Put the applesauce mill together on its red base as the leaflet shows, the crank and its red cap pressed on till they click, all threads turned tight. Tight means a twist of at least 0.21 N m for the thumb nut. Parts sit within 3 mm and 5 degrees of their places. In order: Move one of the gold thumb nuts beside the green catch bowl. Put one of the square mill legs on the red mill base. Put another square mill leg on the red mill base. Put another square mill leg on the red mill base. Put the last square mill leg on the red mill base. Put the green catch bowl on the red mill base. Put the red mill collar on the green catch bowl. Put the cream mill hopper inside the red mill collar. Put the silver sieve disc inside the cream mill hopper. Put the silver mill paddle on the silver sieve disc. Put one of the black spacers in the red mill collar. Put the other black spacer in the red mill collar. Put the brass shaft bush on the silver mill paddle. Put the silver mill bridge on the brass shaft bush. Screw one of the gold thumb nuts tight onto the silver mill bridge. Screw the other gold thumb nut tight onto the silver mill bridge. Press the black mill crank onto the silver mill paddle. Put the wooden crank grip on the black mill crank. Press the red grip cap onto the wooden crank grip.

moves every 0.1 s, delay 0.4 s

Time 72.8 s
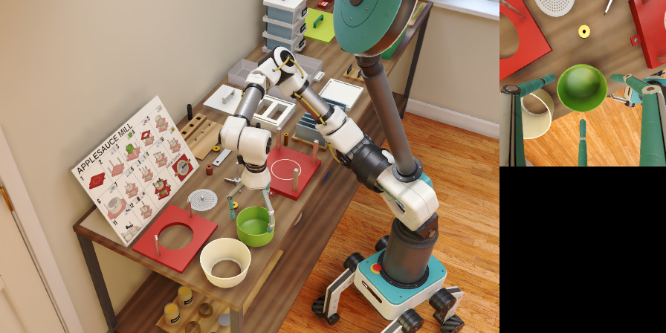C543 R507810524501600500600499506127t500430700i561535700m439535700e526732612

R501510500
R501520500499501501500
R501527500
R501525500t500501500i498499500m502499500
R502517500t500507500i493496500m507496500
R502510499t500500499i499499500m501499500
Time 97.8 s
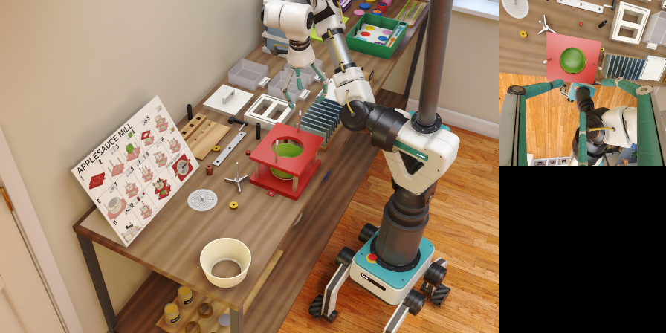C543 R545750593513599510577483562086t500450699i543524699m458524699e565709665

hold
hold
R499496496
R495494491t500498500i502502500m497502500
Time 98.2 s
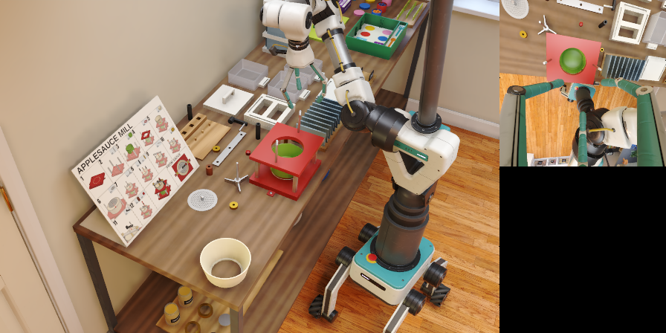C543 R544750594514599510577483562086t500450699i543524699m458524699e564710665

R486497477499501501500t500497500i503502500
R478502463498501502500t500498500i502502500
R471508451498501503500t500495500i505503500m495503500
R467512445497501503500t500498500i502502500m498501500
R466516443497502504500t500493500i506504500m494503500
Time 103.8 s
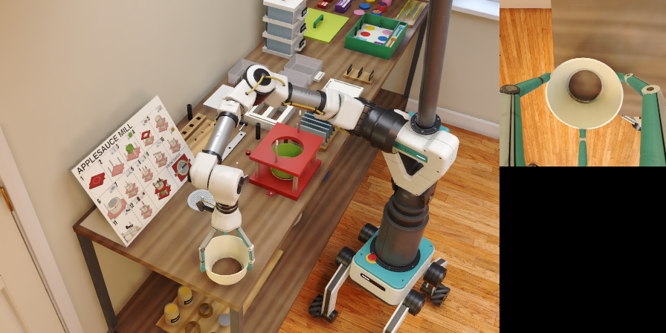C543 R485815489496600492583508555137t500425700i564537700m435537700e508728582

R527453550
R528454551
R528454551e509499549
R529455551
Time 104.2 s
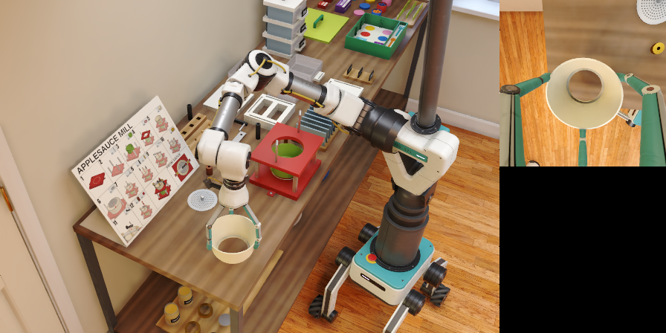C543 R490803501495600492583508555137t500425700i564537700m435537700e509723595

R529455551i488492501m512492501
R530456552
R530457553
R530458553e510512540
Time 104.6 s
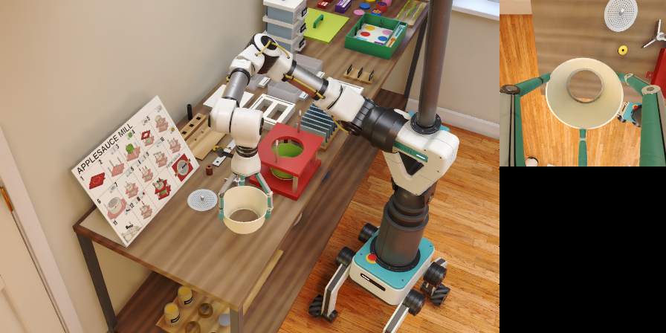C543 R499789517495600492583509555137t500425700i564537700m435537700e513720612

R531460554e509515538
R531462555e508517535
R532464557e512515537
R532467558e517512539
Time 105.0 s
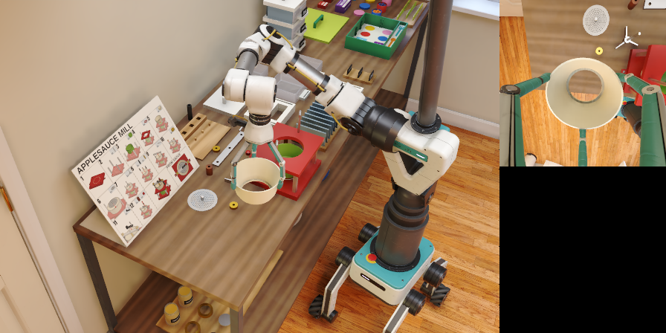C543 R508775534495600492583509555137t500424700i565537700m436537700e517720627

R532472560e522511541
R531478560e524513542
R528485556e523516540
R524492550e526514539
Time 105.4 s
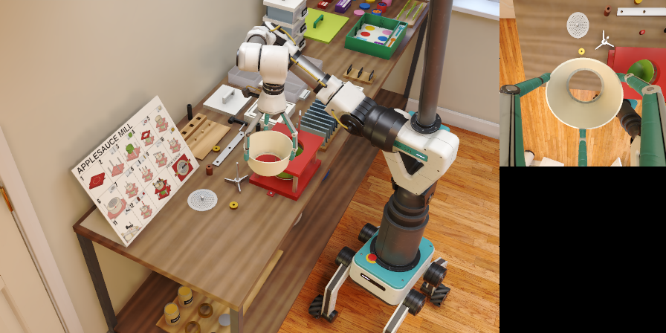C543 R517763551495600492583509555137t500424700i565537700m436537700e521725639

R520497545e531511539
R518504543e536513541
R517510544e540517542
R515515543e540522541
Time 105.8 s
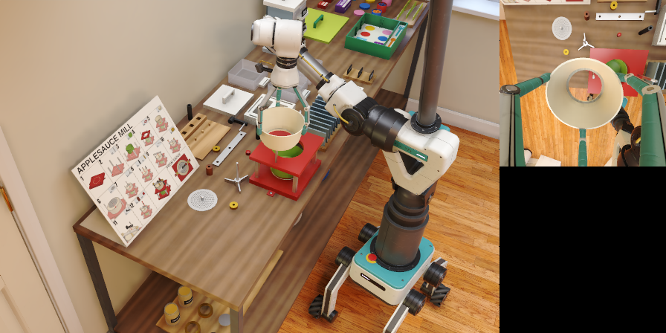C543 R526755570495600492583509555137t500424700i565537700m436537700e528728653

R511518537i489491501e533524534
R508521527e526524527
R505529516e525519522
R503537507t500510501m511492501e530511520
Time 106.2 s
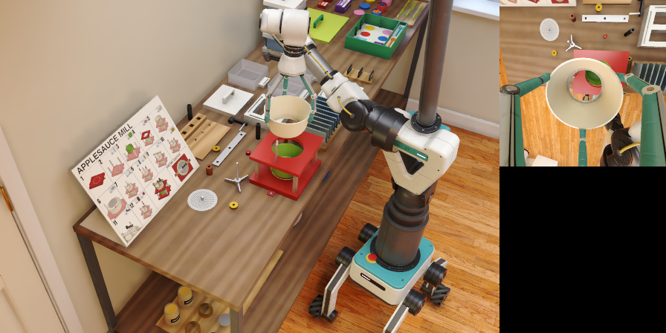C543 R532756585495600492583508555137t500424700i565537700m436537700e539731665

R502544502e537504520
R502547501e539500518
R502544500e530504514
R502538500
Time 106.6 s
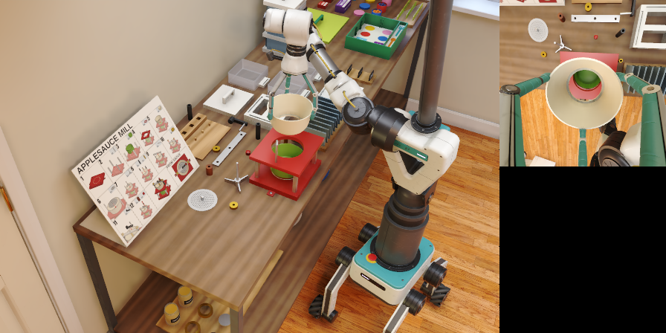C543 R535764595496600492583508555137t500424700i565536700m436537700e550738675

R502524500i488493502m510491502
hold
R502503500
hold
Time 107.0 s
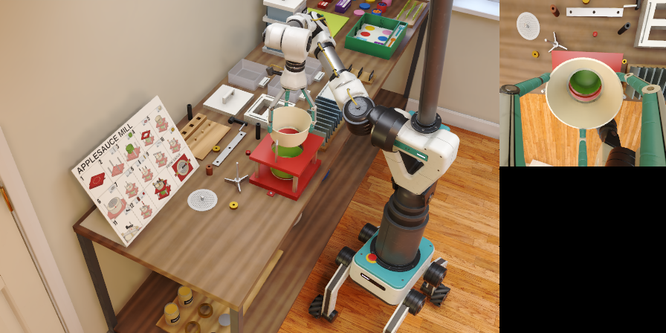C543 R535778595496600493583507555137t500424700i565536700m436537700e561738680

hold
Ri490492501m512492501
hold
hold
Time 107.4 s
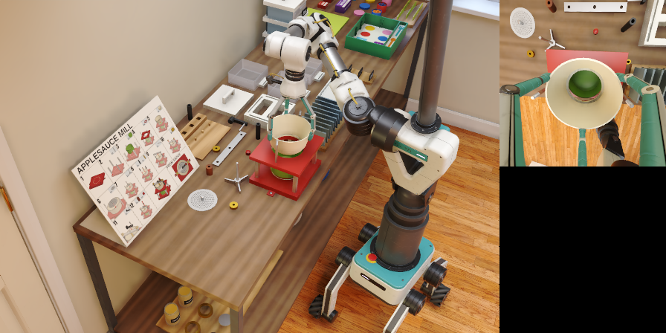C543 R535785595496600492583508555137t500424700i564537701m435536700e563740682

hold
R500502498
R500505497
R500508497
R500509498
R501510499
R502510499
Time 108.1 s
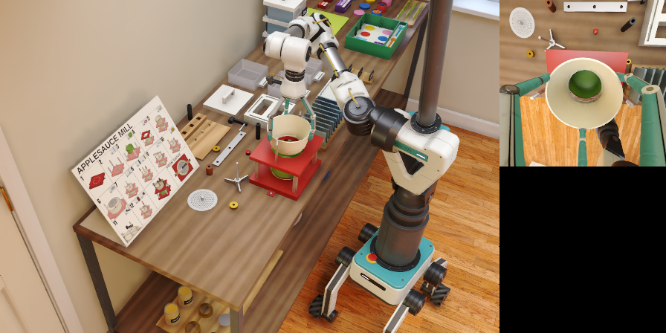C543 R535785595496600492583508555137t500424700i565537700m435537700e563740682

R502507500
hold
hold
hold
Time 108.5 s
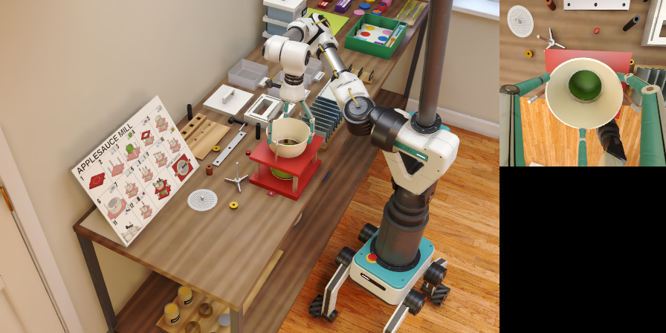C543 R534788595496600493583508555137t500424700i565537700m435537700e562741682

R501499499
hold
Rt500505501i495496501m506496501
Rt500499500i499500500m500500501
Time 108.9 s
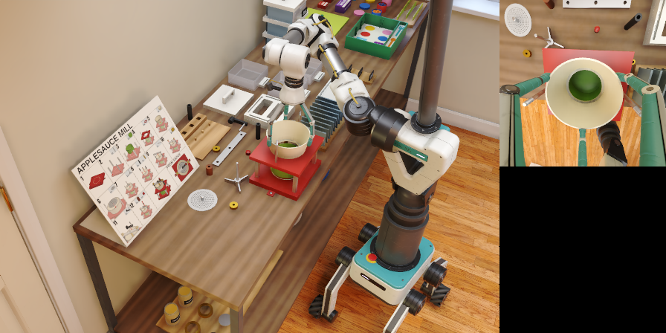C543 R534791595496600493583508555137t500424700i565537700m435537700e563741682

Ri501500500m499500500
Rt500499500i501501500m499500500
Rt500498500i502501500m498501500
Rt500497500i502501500m498501500
R502499500t500495500i504503500m495503500
Ri504503500
Ri503502499m497502499
Ri502501499m499501499
R501492500
R501480500
